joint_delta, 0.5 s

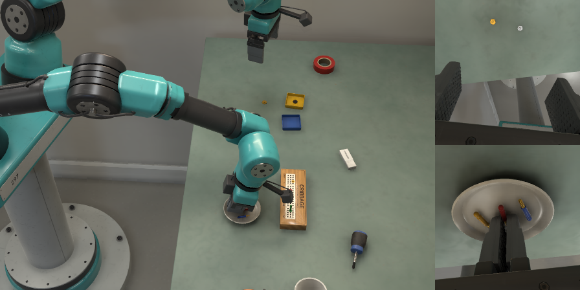R joints -17 68 66 -20 70 10, 719 -50 21, -25 -10 -96, 36 -93 0, 4. L joints -6 32 91 -23 61 17, 654 291 236, 0 0 -100, 0 -100 0, 94. Camera 1067 -932 1297, -27 61 -74, 92 39 -1

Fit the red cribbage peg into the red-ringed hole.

R496482506506505486496 L497509488521492477500
